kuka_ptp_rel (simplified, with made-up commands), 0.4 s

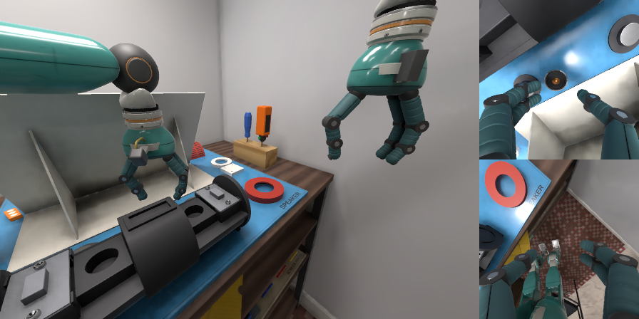R joints 84 75 -70 113 -83 87 -20, 415 -254 986, -1 0 -100, -23 -97 0, 66, tips 0 -42 145, 12 41 147, -12 41 147. L joints 77 37 -65 79 74 -88 -31, 527 107 872, 5 2 -100, -4 100 2, 55, tips 0 37 145, 12 -35 146, -12 -35 147. Torso joints 485. Base. Head -9 23. Camera 200 -15 1077, 91 -15 -39, -16 -99 0

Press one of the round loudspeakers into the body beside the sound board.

R: GRIP(66.0)
L: PTP_REL {A1 -0.35, A2 -0.15, A3 -0.18, A4 -0.19, A5 -0.29, A6 0.40, A7 -0.08}
L: GRIP(55.4)
